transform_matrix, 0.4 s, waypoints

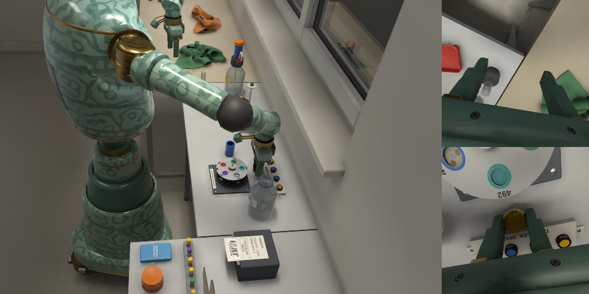R 432 -354 44, 0 0 -100, 26 97 0, 28. L 320 279 197, 0 1 -100, 0 100 1, 70. Camera -139 -1188 1004, 34 67 -66, 92 -38 8
right matrix: -0.966 0.257 0.001 0.432 0.257 0.966 0.004 -0.354 0.000 0.004 -1.000 0.044; gripper: 0.028
left matrix: -1.000 0.000 0.003 0.320 0.000 1.000 0.008 0.279 -0.003 0.008 -1.000 0.197; gripper: 0.070

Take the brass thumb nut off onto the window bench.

right matrix: -0.949 0.316 0.010 0.433 0.316 0.949 0.007 -0.356 -0.007 0.009 -1.000 0.013; gripper: 0.000
